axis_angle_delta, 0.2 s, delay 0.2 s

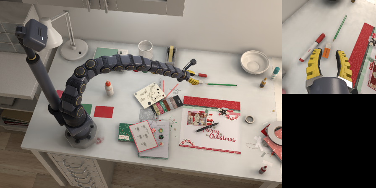R 652 -113 70, 71 -24 -66, -32 -95 0, 38. Camera -135 -776 1501, 29 45 -85, 81 -59 -3

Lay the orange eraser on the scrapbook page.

position: 0.3 0.5 -0.2; rotation: -0.67 0.35 -0.65 0.1; gripper: 3.7
